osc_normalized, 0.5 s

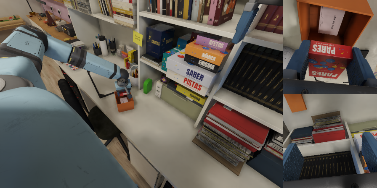R 429 59 655, 0 0 -100, 0 100 0, 94. L 484 609 149, 12 23 -97, -89 45 0, 59. Camera 125 60 737, 50 53 -68, 72 -69 0

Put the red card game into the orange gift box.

[0.000, 0.000, 0.000, 0.000, 0.000, 0.000, -1.00, 0.003, -0.006, -0.517, 0.000, 0.000, 0.000, -0.04]
